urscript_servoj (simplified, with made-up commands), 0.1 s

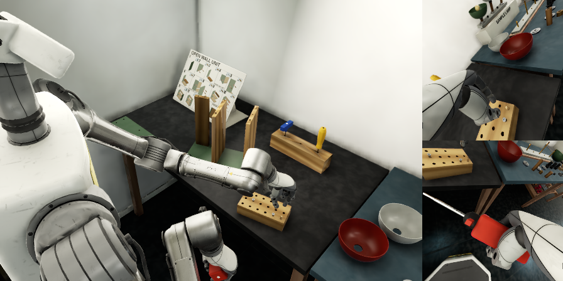R joints 15 27 -63 127 11 -110 107, 372 -87 827, -30 25 -92, 76 -52 -39, 0, tips 17 40 129, 25 57 131, 6 49 130, -11 56 129. L joints 40 12 -50 81 13 -69 46, 695 -8 862, 0 1 -100, -97 25 0, 5, tips 16 -35 134, 17 -66 136, 7 -47 80, -11 -44 71. Torso joints 822. Base. Camera 96 -550 1736, 40 68 -61, 87 -50 0
right: servoj([0.2563, 0.4741, -1.0932, 2.2237, 0.1980, -1.9171, 1.8654])
right: rq_move(255)
right: set_thumb([0.017, 0.040, 0.129])
right: set_index([0.025, 0.057, 0.131])
right: set_middle([0.006, 0.049, 0.130])
right: set_ring([-0.011, 0.056, 0.129])
left: servoj([0.7033, 0.2161, -0.8731, 1.4065, 0.2225, -1.1961, 0.7999])
left: rq_move(242)
left: set_thumb([0.016, -0.035, 0.134])
left: set_index([0.017, -0.066, 0.136])
left: set_middle([0.007, -0.047, 0.080])
left: set_ring([-0.011, -0.044, 0.071])
set_torso([0.822])
set_base([0.000, 0.000, 0.0000])

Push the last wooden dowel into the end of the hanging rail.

right: servoj([0.2553, 0.4754, -1.0935, 2.2253, 0.1959, -1.9153, 1.8656])
right: set_thumb([0.009, 0.061, 0.122])
right: set_index([0.022, 0.045, 0.127])
right: set_ring([-0.011, 0.054, 0.129])
left: servoj([0.7140, 0.2074, -0.9090, 1.3707, 0.2197, -1.1623, 0.8350])
left: rq_move(241)
set_base([0.000, 0.000, 0.0001])
